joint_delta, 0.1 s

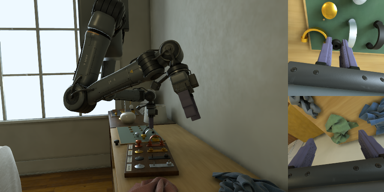R joints -24 5 30 139 -1 -99 0, 284 -480 327, 21 -39 -90, 42 86 -28, 94. L joints -14 -6 40 102 -57 -86 16, 271 393 95, 0 1 -100, 2 100 1, 21. Torso joints 603. Base. Camera 77 -1115 448, 10 99 -9, 99 -10 -3

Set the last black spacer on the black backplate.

R500499500500500500499500 L509518400493514489512479 B500500500
